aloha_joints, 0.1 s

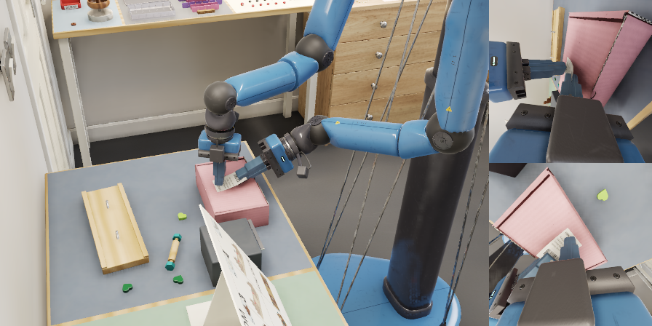R joints -27 20 75 -1 -93 -38, 513 -1 85, 4 0 -100, 91 -42 3, 0. L joints -51 -10 87 -67 -50 -5, 455 -1 84, 91 0 -43, -43 0 -91, 0. Torso joints 803. Base. Camera 774 1085 914, -23 -78 -57, -96 29 0
[-0.897, -0.170, 1.524, -1.177, -0.873, -0.083, 0.00, -0.467, 0.342, 1.316, -0.015, -1.625, -0.667, 0.00, 0.803, 0.000, 0.000, 0.000]

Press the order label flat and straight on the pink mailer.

[-0.897, -0.170, 1.525, -1.176, -0.873, -0.084, 0.00, -0.467, 0.342, 1.301, -0.015, -1.610, -0.666, 0.00, 0.803, 0.000, 0.000, 0.000]
